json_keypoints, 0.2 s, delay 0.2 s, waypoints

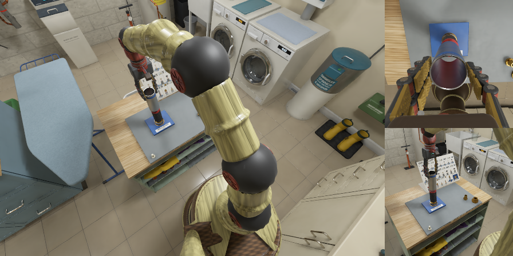R 633 296 1123, 0 0 -100, 42 -91 0, 58. Camera 46 183 1732, 48 -10 -87, -19 -98 0
{"arm": {"points": [633.8, 295.9, 1242.6, 617.2, 331.4, 1122.7, 649.5, 260.7, 1122.5]}}

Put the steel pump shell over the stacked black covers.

{"arm": {"points": [635.6, 295.2, 1237.2, 622.3, 326.7, 1117.2, 651.0, 264.2, 1117.3]}}
